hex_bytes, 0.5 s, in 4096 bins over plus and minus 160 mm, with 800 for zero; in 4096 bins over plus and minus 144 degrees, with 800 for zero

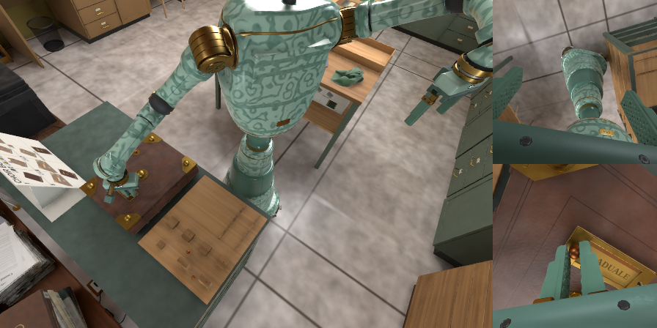R -386 900 418, 0 100 0, -99 0 -16, 12. L 503 409 443, 0 100 -1, -91 0 -42, 110. Base. Camera 1008, 7 84 54, 100 -8 0

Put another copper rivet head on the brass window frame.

8047FE823800800800CC8800800800800800800000800800800
